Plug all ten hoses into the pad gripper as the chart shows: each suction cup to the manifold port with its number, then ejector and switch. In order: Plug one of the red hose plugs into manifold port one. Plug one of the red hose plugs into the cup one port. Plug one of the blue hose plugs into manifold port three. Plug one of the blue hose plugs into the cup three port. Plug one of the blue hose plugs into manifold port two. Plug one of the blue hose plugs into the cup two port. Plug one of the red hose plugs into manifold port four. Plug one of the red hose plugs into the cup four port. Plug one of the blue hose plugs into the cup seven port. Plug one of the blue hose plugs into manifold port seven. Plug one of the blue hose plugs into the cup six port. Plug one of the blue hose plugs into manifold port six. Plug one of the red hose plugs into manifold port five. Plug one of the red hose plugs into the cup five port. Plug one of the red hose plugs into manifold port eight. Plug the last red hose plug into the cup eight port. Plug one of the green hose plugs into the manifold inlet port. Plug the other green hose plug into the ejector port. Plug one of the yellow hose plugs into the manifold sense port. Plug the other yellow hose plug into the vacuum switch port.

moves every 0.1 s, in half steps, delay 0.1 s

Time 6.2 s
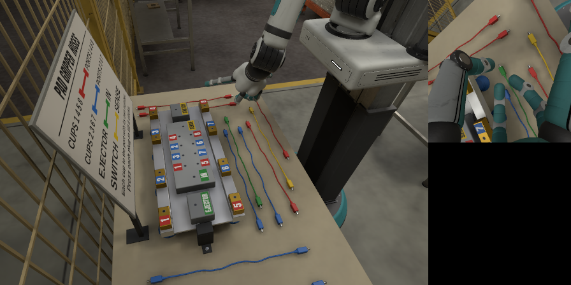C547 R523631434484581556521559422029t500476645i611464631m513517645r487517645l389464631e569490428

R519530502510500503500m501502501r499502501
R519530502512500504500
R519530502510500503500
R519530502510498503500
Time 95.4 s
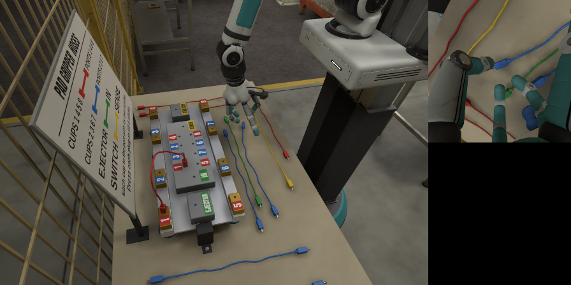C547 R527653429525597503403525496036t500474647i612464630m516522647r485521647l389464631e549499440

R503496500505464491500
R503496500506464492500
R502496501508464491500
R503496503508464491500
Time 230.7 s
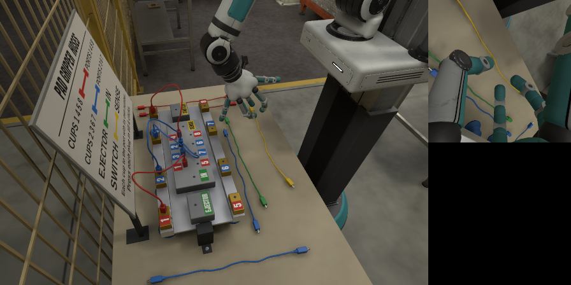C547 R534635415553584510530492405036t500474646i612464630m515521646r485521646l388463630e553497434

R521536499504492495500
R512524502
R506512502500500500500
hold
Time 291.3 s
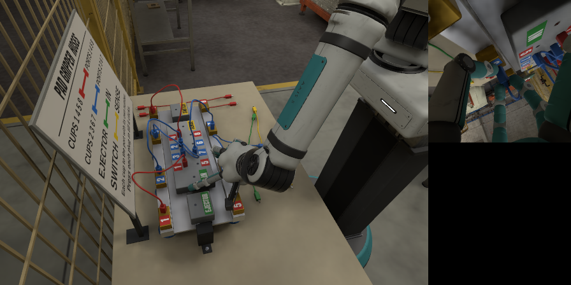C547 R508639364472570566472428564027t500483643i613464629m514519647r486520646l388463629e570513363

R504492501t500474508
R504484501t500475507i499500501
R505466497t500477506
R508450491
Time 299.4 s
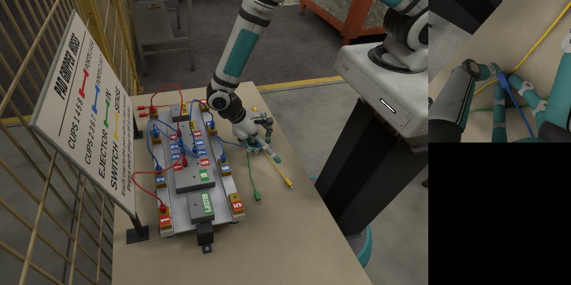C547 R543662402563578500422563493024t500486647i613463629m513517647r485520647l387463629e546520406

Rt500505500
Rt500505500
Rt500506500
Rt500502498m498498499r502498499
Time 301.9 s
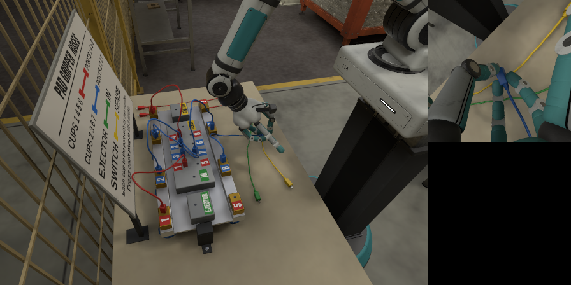C547 R542649402561579500421561492015t500486646i612464630m512511647r488511647l387463629e553510407

R477452494485484521500m484500495r516498494
R474446494483482525500m483500494
R474442494484480526500r517498493
R472442493484478526500m482500494
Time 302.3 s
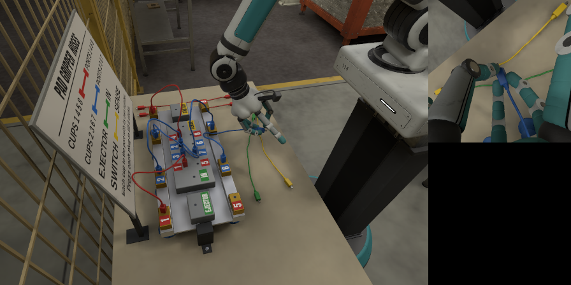C547 R537640401549587498415547477015t500486646i612464630m512512647r488512647l387463629e561500407

R472444493483478525500r518498493
R473444496483480525500m481499493
R473442496483480525500r519497492
R473442496483480525500m480499493r520497492
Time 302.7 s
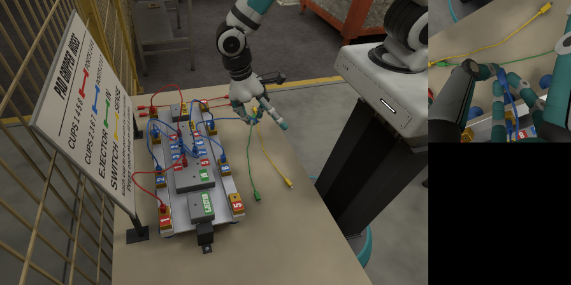C547 R530628399532595494413527459016t500486646i612464630m512512647r488512647l387463629e574490409

R472444493484480526500
R472444493483480527500m479499492r521497491
R471444494481480526500m479498492
R473444496483480525500m478498491r522496491
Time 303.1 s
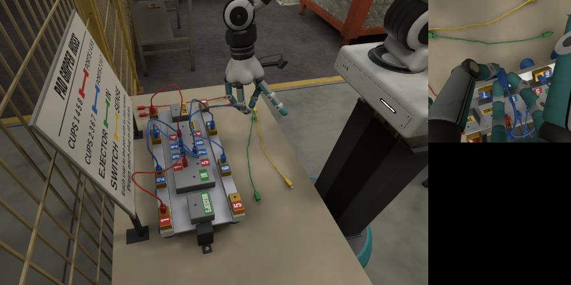C547 R523617397515598486417504444016t500486646i612464630m512513648r488512647l387463629e585483411

R473444496483480525500
R471446494483480525500m477498491r523496490
R467452494484480526500m477497490
R462458493483480527500r524496489
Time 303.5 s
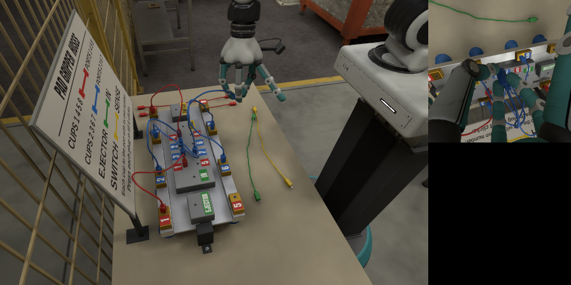C547 R516605395500597474428482433016t500486646i612464630m511513648r488512648l387463629e594479413

R458468492481480526500m476497490
R454478491483480525500r525495489
R448490488483480525500m475497489
R443496487483480527500r526495488
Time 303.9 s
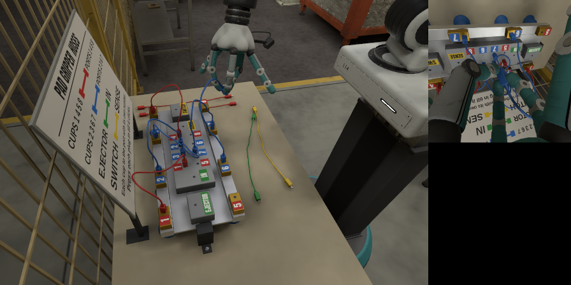C547 R506598393486591462444461427016t500486646i612464630m511513648r489513647l387463629e596478414

R440502488483480527500m474496489
R443508487483480525500m474496488
R448520488486484520500m473496488r527495487
R454532491489488517500m473496487
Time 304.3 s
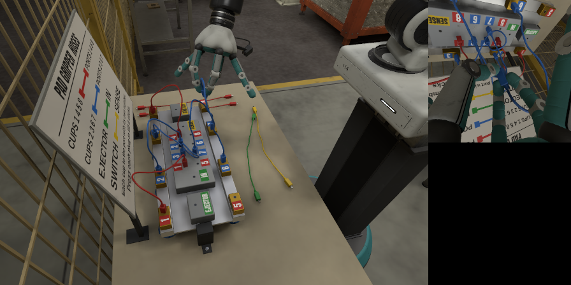C547 R493598389477583448464444426016t500486646i612464630m511512648r489512648l387463629e587482416

R468548492493492512500m472496487r528494486
R481562495
R493570497m472495486
R500574500m471495486r529494485
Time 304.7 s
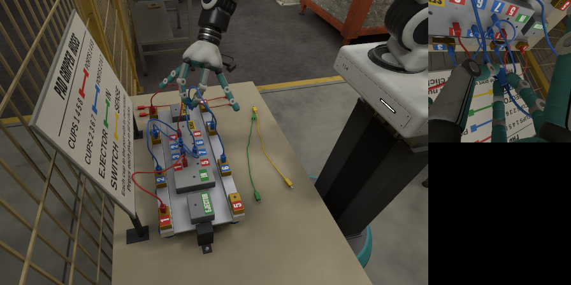C547 R485608388474578443474437427016t500486646i612464630m511513648r489512648l387463629e575489417

R503574503
R503574503m470495485r530494484
R503568500
R503560500
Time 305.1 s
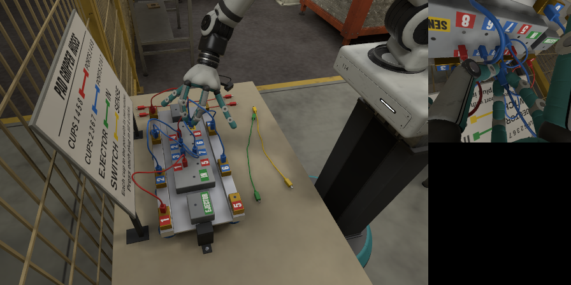C547 R485624387474578443474437427015t500486646i612464630m511512647r489512647l387463629e565496418

R502544501m469495484
R503528503t500499500r531494483
R503512503
R504504501m468494484r532494483
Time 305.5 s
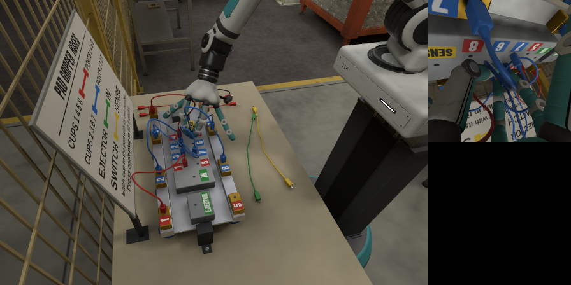C547 R485635387473578443474437427015t500486646i612464630m511512647r489512647l387463629e559502419

Rm468494483
Rr532494482
Rm467494482r533494482
hold
R502500501499500502500r533493481
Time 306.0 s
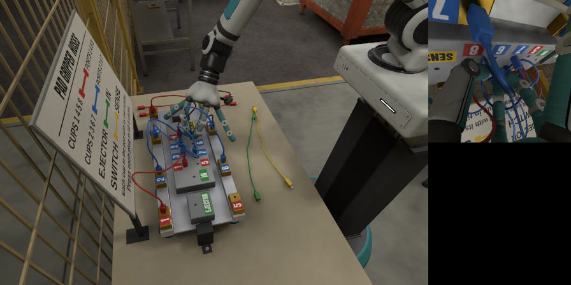C547 R485635387473578443474437427016t500485646i612464630m511512647r489512647l387463629e559502419

R500508500493500505500m466494481r534493481
R501514498491500505500
R502512501495500503500
R502508501m465494480r535493480
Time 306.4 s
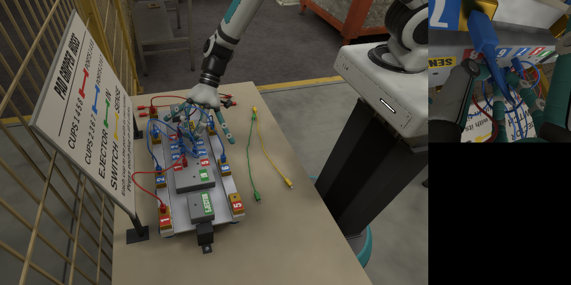C547 R485638387471574440476433429015t500485646i612464630m511512647r489512647l387463629e557504420

R503508503
R505510504
R503510505m464494479r536493479
R503510505
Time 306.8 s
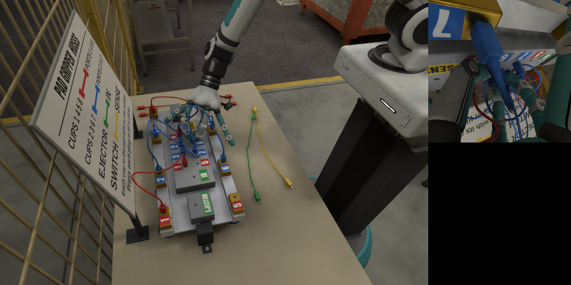C547 R485639387471574440476433429016t500485646i612464630m511512647r489512647l387463629e556506420

Rt500501500
Rr537493478
R503506503m463493478
hold
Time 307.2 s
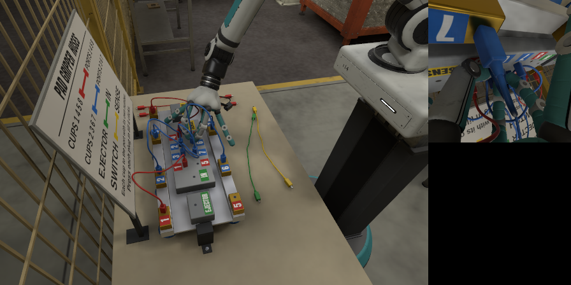C547 R485640388471574439476433430015t500486646i612464630m511512647r489512647l387463629e556506420

Rt500499501r537492478
hold
R506510502m462492477r538492477
R506514502
R506518502
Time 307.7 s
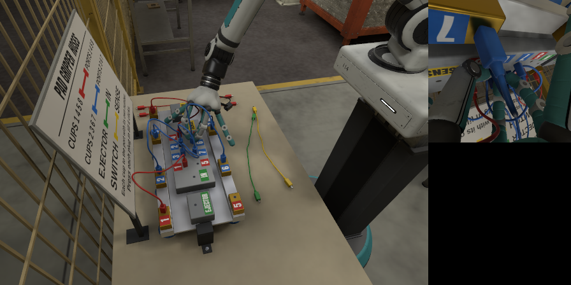C547 R485640388471574439476433430015t500486647i612464630m511512647r489512647l387463629e556506420

R506522499m462491477r538491477
R506522499t500497501
R506522499m462491476r538491476
R504516501t500492503m462490476r538490476
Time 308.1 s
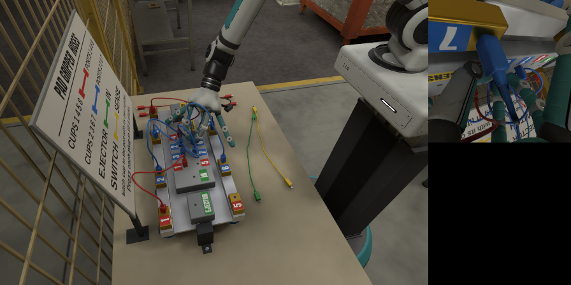C547 R485641388470574439477433430012t500491644i612464630m511512647r489512647l387463629e555507421

Rt500491504
R504508501t500490504r539490475
R504500501t500489505m462490475
Rt500489505m462490475r539489475
